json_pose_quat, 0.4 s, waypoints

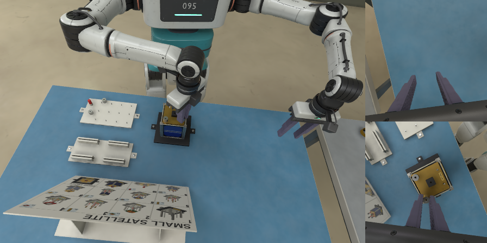R 470 -44 1009, 0 0 -100, -68 73 0, 16. L 559 350 989, 0 0 -100, -20 -98 0, 52. Base. Camera 834 -138 1603, -50 13 -86, 12 99 8
{"right": {"position": [0.470, -0.044, 1.009], "rotation": [0.001, 0.367, -0.930, -0.002], "gripper": 0.016}, "left": {"position": [0.559, 0.350, 0.989], "rotation": [0.001, -0.995, 0.101, 0.002], "gripper": 0.052}, "base": [0.000, 0.000, 0.000]}

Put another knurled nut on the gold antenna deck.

{"right": {"position": [0.470, -0.044, 1.000], "gripper": 0.000}}
